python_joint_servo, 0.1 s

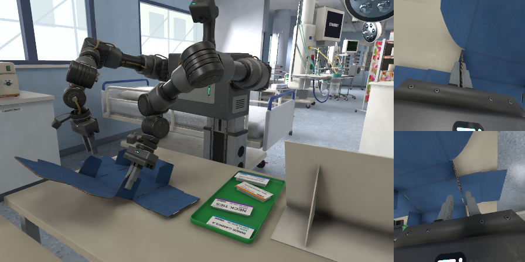R joints 104 8 -120 73 -73 32 -27, 564 -135 124, -20 0 -98, 1 -100 0, 30. L joints 100 9 -124 108 -61 -36 7, 576 105 66, 58 0 -82, 0 -100 0, 2. Torso joints 711. Base. Camera 1013 764 459, -73 -63 -27, -65 76 2
right.servo_j([1.816, 0.142, -2.090, 1.282, -1.269, 0.552, -0.470])
right.gripper.move(0.030)
left.servo_j([1.737, 0.158, -2.163, 1.883, -1.057, -0.620, 0.125])
left.gripper.move(0.002)
torso.move(0.711)
base.move(0.000, 0.000, 0.000)

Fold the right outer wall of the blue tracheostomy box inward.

right.servo_j([1.815, 0.141, -2.091, 1.281, -1.268, 0.552, -0.470])
left.servo_j([1.712, 0.076, -2.232, 1.974, -1.188, -0.864, 0.378])
left.gripper.move(0.000)
